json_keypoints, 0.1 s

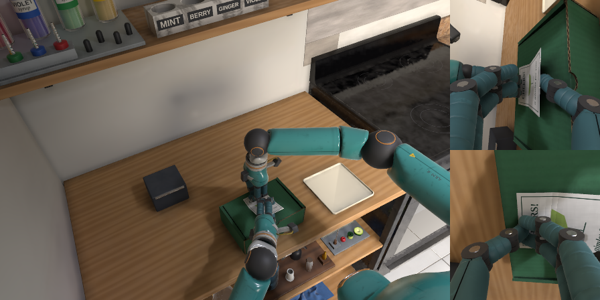R 580 -2 970, 10 1 -99, -99 -1 -10, 0, tips 0 -4 144, 12 1 145, -12 1 145. L 493 -1 994, 71 -60 -36, -45 1 -89, 23, tips 0 24 146, 12 -16 146, -12 -16 147. Base. Camera -3 349 1799, 66 -31 -68, -49 -87 -8
{"right": {"points": [567.9, -4.0, 1089.8, 590.2, -2.1, 971.5, 570.3, -2.3, 969.4], "thumb": [0.0, -3.9, 143.8], "index": [11.5, 1.0, 144.9], "middle": [-11.5, 1.3, 145.1]}, "left": {"points": [407.2, 70.4, 1037.6, 483.5, -1.2, 975.0, 502.5, -1.6, 1013.1], "thumb": [0.0, 23.5, 145.6], "index": [11.5, -16.1, 146.2], "middle": [-11.5, -16.2, 146.6]}, "base": [0.0, 0.0, 0.000]}

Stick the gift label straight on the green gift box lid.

{"right": {"points": [567.2, -4.8, 1081.9, 588.1, -3.1, 963.3, 568.2, -3.4, 961.5], "thumb": [0.0, 7.1, 138.5], "index": [11.5, -6.4, 141.6], "middle": [-11.5, -6.6, 141.5]}, "left": {"points": [399.7, 69.8, 1038.7, 476.5, -2.2, 978.0, 493.8, -2.5, 1012.5], "thumb": [0.0, 19.0, 145.6], "index": [11.5, -16.3, 146.2], "middle": [-11.5, -16.0, 146.5]}, "base": [0.2, 0.1, 0.000]}
